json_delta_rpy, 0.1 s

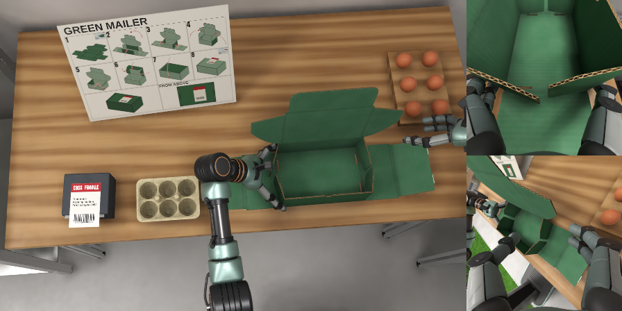R 648 -219 209, 31 63 -71, 50 -75 -44, 78, tips 0 -48 145, 12 47 147, -12 47 147. L 613 103 31, 1 -76 -65, -100 3 -5, 126, tips 0 86 139, 12 -86 138, -12 -81 142. Base. Camera 296 260 1322, 29 -3 -96, -9 -100 0

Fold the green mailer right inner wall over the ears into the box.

{"right": {"position": {"x": -6.4, "y": -17.2, "z": -12.7}, "rotation": {"roll": 1.6, "pitch": 5.5, "yaw": -0.8}}}
